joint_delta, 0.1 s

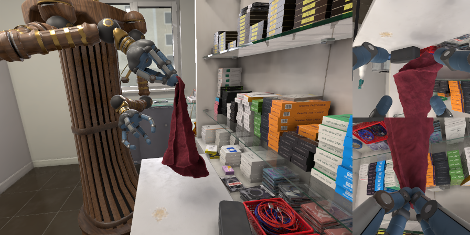R joints 64 71 -90 128 41 -61 -1, 734 -170 1243, 71 33 -62, 11 82 56, 3, tips 0 -9 181, 8 2 183, 2 14 184, -12 -2 184. L joints -73 -10 11 116 -44 -70 10, 498 -124 963, 83 -14 -54, -26 76 -59, 100, tips 0 60 179, 60 0 179, 0 -60 179, -60 0 179. Torso joints 517. Camera 1159 -672 1273, -61 75 -24, 78 62 -4

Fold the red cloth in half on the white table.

R516520493483561561430497t500518489i472498485m498471483r531502484 L500500500499500501501501t500500500i500500500m500500500r500500500
